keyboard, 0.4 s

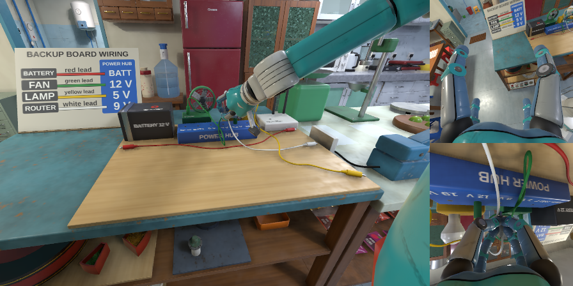R 32 175 526, -42 59 69, -79 -61 4, 7, tips 0 -8 123, 7 0 124, 0 13 122, -14 0 122. L -448 -161 -156, -15 50 85, 82 -42 39, 126, tips 0 73 123, 73 0 123, 0 -73 123, -73 0 123. Base. Head -44 28. Camera 268, 0 47 88, 100 0 0

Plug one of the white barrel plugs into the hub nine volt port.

R> a1 f3 x7
